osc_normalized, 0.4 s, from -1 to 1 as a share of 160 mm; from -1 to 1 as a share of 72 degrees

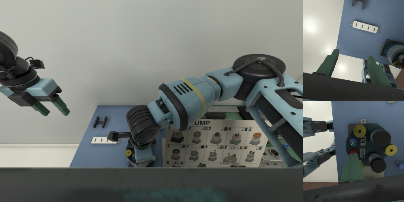R 238 42 182, -2 9 -100, 98 22 0, 0. L 327 331 329, 0 0 -100, 2 -100 0, 60. Base. Head 0 46. Camera 94 0 622, 70 0 -72, 0 -100 0

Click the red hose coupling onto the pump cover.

[-0.005, -0.001, 0.002, 0.000, 0.002, 0.000, 0.60, 0.000, 0.000, 0.000, 0.000, 0.000, 0.000, -0.09, 0.000, 0.000, 0.000, 0.000, 0.000]
